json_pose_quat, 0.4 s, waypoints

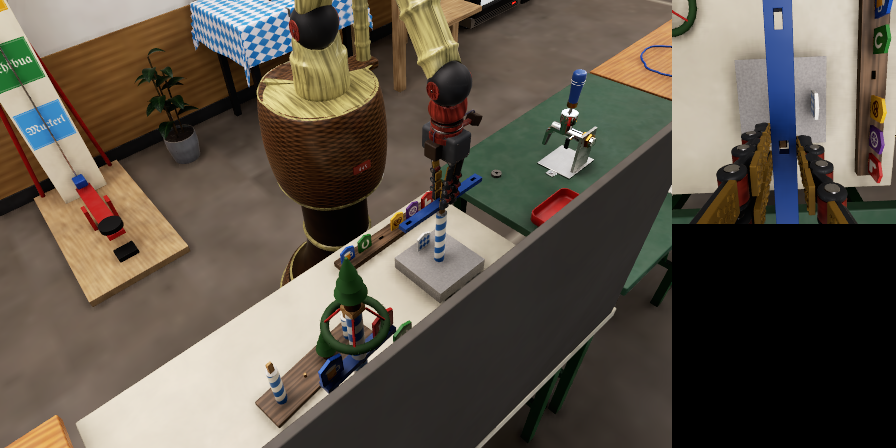R 557 -25 254, -1 1 -100, -100 -7 1, 21. Base. Camera 1168 -638 1012, -63 34 -69, 56 82 -10
{"arm": {"position": [0.557, -0.025, 0.254], "rotation": [0.001, 0.732, -0.681, -0.005], "gripper": 0.021}, "base": [0.000, 0.000, 0.000]}

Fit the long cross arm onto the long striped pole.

{"arm": {"position": [0.557, -0.025, 0.247], "gripper": 0.000}}
